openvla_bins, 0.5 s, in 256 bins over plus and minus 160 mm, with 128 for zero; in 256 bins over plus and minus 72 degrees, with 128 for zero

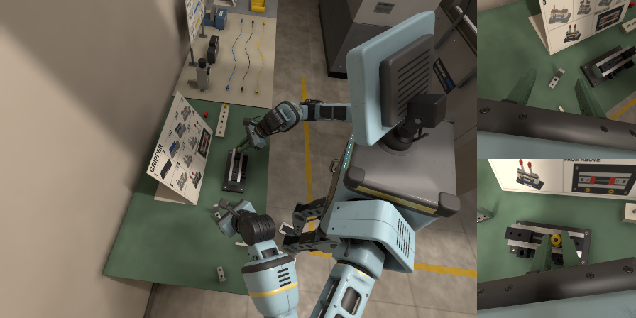R 8 -47 1020, -65 52 55, -23 -83 50, 17. L -55 173 771, -50 -4 86, 73 -56 40, 62. Base. Camera 984, 6 -53 -85

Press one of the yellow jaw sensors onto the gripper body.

144 194 110 128 119 115 0 128 128 128 128 128 128 144 128 128 128
